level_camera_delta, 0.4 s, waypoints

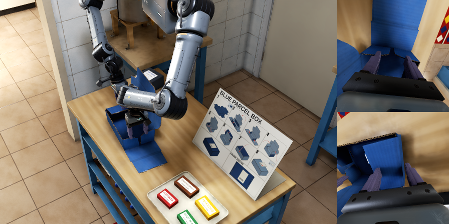R -237 1182 1438, 10 98 -20, -44 22 87, 66. L -143 1196 1238, -1 100 0, -90 0 -43, 65. Base. Camera 1282, 0 65 76, 100 0 0

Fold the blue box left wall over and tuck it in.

R499507504493500496516 L505514499500500499501 B500500500
